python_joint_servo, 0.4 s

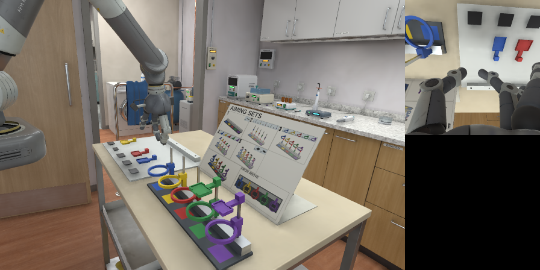R joints 31 21 19 117 -20 43 -93, 538 -119 139, 10 0 -99, 27 96 3, 24, tips 0 -25 176, 30 124 157, 0 23 178, -30 121 160. Torso joints 785. Base. Camera -36 -833 431, 72 63 -29, 67 -74 5
arm.servo_j([0.546, 0.373, 0.330, 2.051, -0.347, 0.744, -1.617])
arm.gripper.move(0.024)
arm.move_thumb(0.000, -0.025, 0.176)
arm.move_index(0.030, 0.124, 0.157)
arm.move_middle(0.000, 0.023, 0.178)
arm.move_ring(-0.030, 0.121, 0.160)
torso.move(0.785)
base.move(0.000, 0.000, 0.000)

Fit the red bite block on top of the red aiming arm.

arm.servo_j([0.324, 0.461, 0.309, 2.022, -0.403, 0.674, -1.343])
arm.move_thumb(0.000, -0.024, 0.176)
arm.move_ring(-0.030, 0.125, 0.156)
